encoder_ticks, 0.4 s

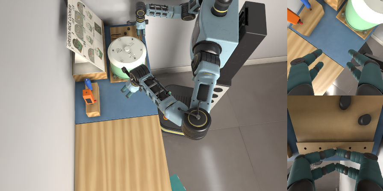R joints 11 21 -14 93 23 -99 86, 447 -263 797, 0 0 -100, 32 -95 0, 0, tips 19 -7 109, 19 8 109, -19 6 108, -19 -6 108. L joints 10 97 -17 135 88 -66 100, 377 291 1009, 21 -15 -97, -57 -82 0, 62, tips 19 39 131, 19 -39 131, -19 -39 131, -19 39 131. Torso joints 757. Base. Camera 242 768 1971, 7 -42 -90, -98 -19 2
2178,2286,1888,3104,2310,923,3021,0,19,-7,109,19,8,109,-19,6,108,-19,-6,108,2165,3150,1852,3587,3044,1300,3180,62,19,39,131,19,-39,131,-19,-39,131,-19,39,131,757,0,0,2048

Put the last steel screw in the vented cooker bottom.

2181,2288,1892,3119,2313,905,3024,0,19,-3,106,19,3,106,-19,3,106,-19,-3,106,2166,3150,1852,3587,3044,1300,3180,62,19,39,131,19,-39,131,-19,-39,131,-19,39,131,757,0,0,2048
